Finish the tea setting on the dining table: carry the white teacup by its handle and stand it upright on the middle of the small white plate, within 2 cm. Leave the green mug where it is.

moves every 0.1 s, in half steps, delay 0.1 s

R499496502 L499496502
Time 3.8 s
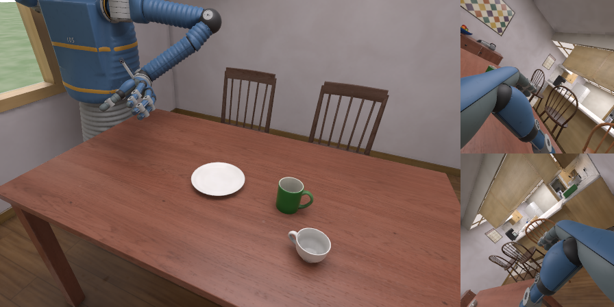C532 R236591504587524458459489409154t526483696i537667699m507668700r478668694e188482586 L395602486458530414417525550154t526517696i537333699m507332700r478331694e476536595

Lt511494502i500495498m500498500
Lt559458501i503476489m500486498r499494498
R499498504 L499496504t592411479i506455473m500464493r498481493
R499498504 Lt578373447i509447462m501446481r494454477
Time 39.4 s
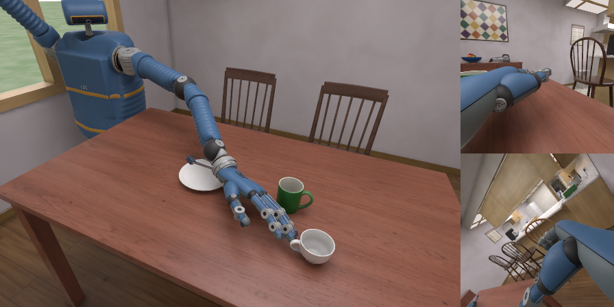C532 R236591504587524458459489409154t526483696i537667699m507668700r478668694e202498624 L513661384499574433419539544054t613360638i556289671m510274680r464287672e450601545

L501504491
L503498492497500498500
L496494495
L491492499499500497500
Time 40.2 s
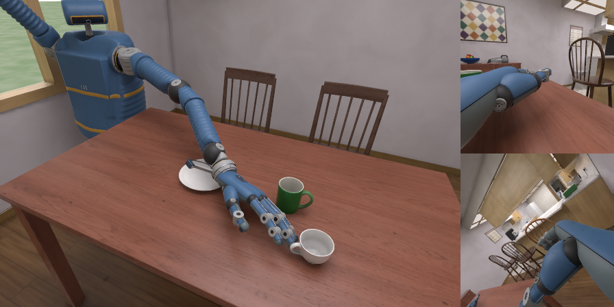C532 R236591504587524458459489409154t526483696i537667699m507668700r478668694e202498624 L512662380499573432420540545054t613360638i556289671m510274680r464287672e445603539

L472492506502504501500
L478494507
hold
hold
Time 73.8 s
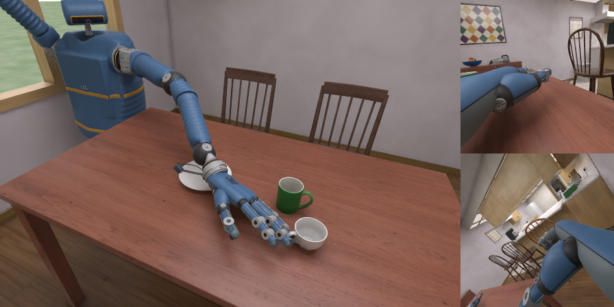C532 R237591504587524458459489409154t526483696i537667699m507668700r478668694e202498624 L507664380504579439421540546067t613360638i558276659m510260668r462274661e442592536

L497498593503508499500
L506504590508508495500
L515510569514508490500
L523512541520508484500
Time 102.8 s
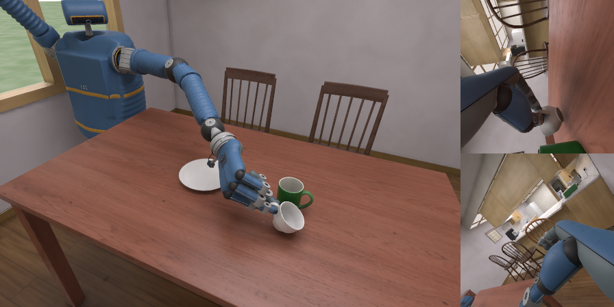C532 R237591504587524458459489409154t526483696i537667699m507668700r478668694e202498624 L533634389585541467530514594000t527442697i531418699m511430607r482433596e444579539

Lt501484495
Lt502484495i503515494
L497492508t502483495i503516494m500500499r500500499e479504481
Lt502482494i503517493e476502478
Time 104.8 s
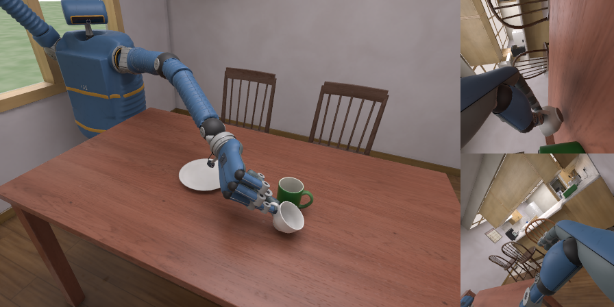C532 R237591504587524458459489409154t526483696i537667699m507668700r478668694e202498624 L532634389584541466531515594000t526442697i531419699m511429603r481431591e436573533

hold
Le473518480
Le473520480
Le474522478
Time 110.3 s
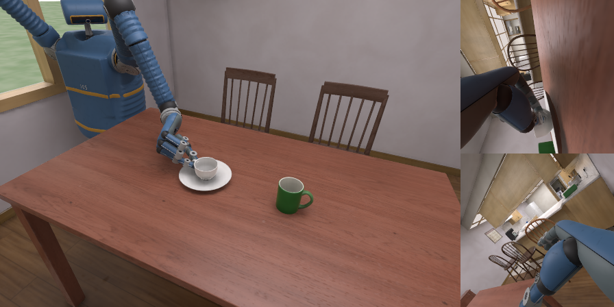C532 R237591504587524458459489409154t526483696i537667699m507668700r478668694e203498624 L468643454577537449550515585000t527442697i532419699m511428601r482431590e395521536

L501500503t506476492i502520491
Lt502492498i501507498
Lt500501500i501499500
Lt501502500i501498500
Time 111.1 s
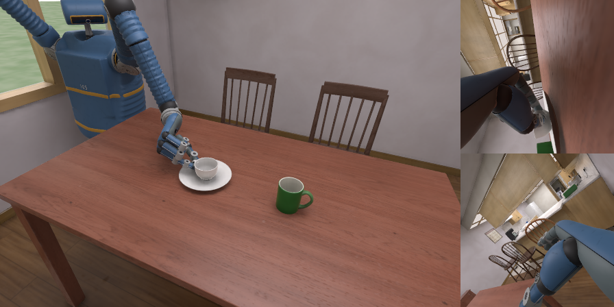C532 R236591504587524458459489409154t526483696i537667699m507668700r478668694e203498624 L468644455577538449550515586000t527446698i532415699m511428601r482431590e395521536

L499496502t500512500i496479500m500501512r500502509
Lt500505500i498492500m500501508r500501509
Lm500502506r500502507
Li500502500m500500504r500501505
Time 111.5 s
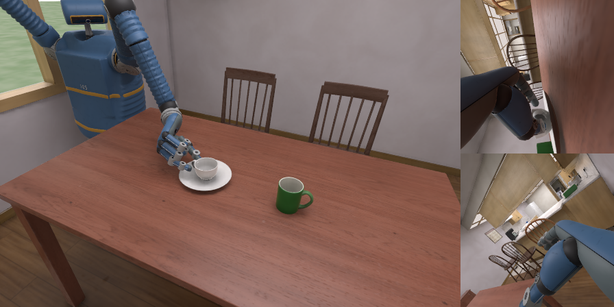C532 R236591504587524458459489409154t526483696i537667699m507668700r478668694e203498624 L468644455577538449550515586026t527461698i528388699m511430614r482434601e395521536

L497494505m500500504
L485486512
L469476523
L452460533e464464522
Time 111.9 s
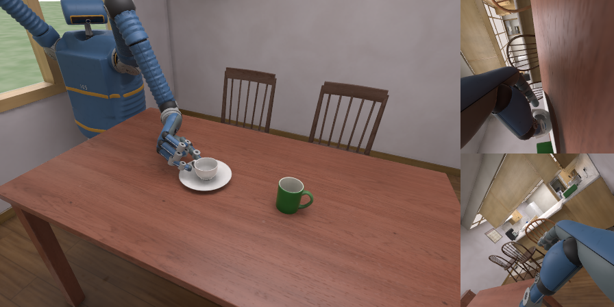C532 R237591504587524458459489409154t526483696i537667699m507668700r478668694e203498624 L467644455577538449550515586025t527461698i528390700m511431619r482435606e394520537

L441444540e452450533
L441424540e441434547
L445404536e434424562
L460390529
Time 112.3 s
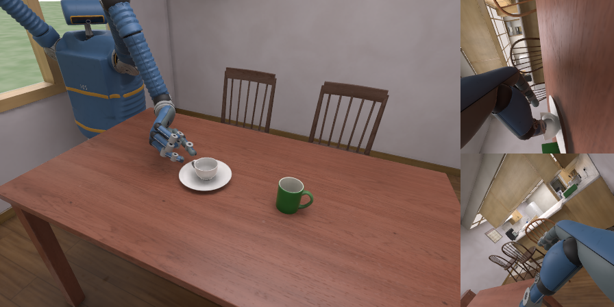C532 R236591504587524458459489409154t526483696i537667699m507668700r478668694e202498624 L459637460577538449550515585025t527461698i528390700m511431619r482435606e388513542

L471380522
L483382515
L492388509e433444571
L497404505e428464549
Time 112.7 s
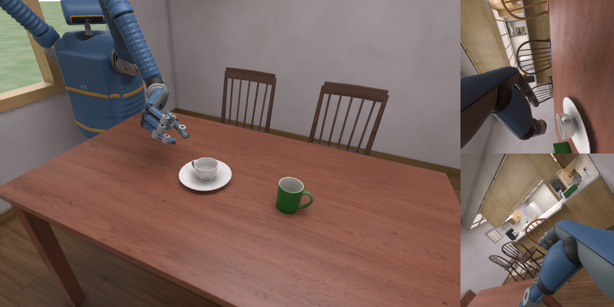C532 R236591504587524458459489409154t526483696i537667699m507668700r478668694e203498624 L453619464577538449550515585025t527461698i528390700m511431619r482435606e378500555

L499422502500498500500e437478531
L499450502e459488516
Le479496503
hold
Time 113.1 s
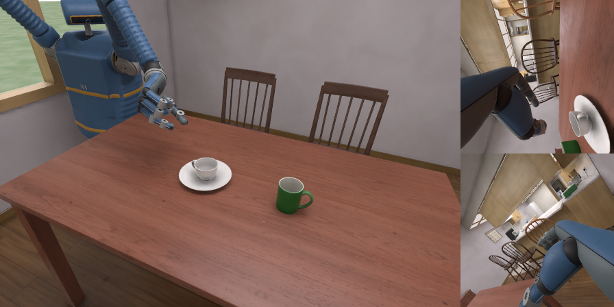C532 R236591504587524458459489409154t526483696i537667699m507668700r478668694e203498624 L453606464577539449549514586025t527461698i528390700m511431619r482435606e369494564

hold
hold
L498494503
hold
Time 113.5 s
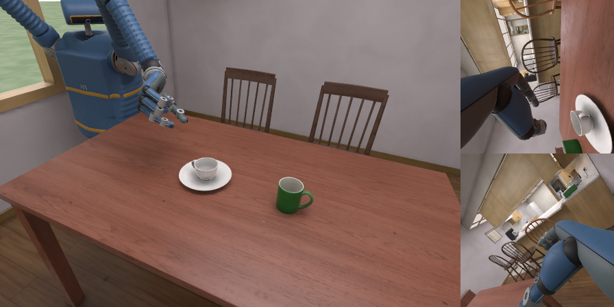C532 R237591504587524458459489409154t526483696i537667699m507668700r478668694e203498624 L453605464577539449549515586025t527461698i528390700m511431619r482435606e368493564

hold
hold
hold
hold
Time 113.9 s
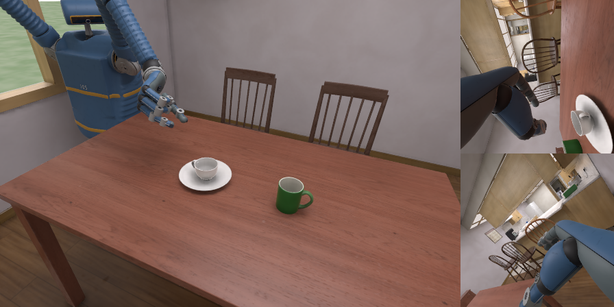C532 R236591504587524458459489409154t526483696i537667699m507668700r478668694e203498624 L453605464577539449549515586025t527461698i528390700m511431619r482435606e368493564

hold
hold
hold
hold
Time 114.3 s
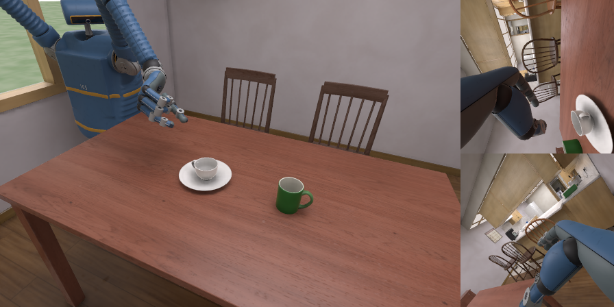C532 R236591504587524458459489409154t526483696i537667699m507668700r478668694e203498624 L453605464577539449549515586025t527461698i528390700m511431619r482435606e368493564

hold
hold
hold
hold
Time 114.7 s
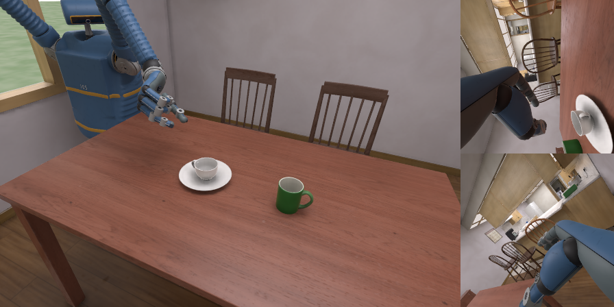C532 R236591504587524458459489409154t526483696i537667699m507668700r478668694e203498624 L453605464577539449549515586025t527461698i528390700m511431619r482435606e368493564

done
